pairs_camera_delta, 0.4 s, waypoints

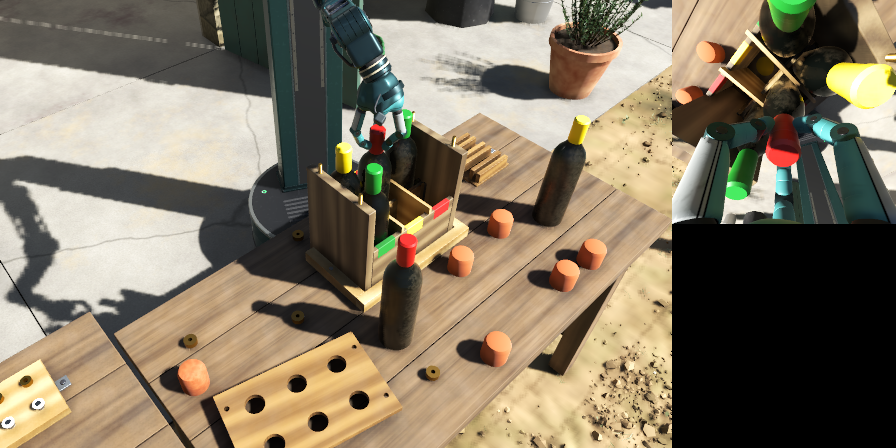R 86 -176 1213, -1 69 72, -83 -40 38, 26, tips 0 -21 151, 18 10 151, -19 11 151. Base. Camera 1037, 0 -70 -72

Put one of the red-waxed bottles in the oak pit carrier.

position x=+0 y=+0 z=+2 rotation rx=-0.5 ry=+0.9 rz=+0.1 grip=-1 thumb thumb_x=+0 thumb_y=-1 thumb_z=+0 index index_x=+1 index_y=+0 index_z=+0 middle middle_x=-1 middle_y=+0 middle_z=+0 | base forward=+0 left=+0 turn_left=+0.1
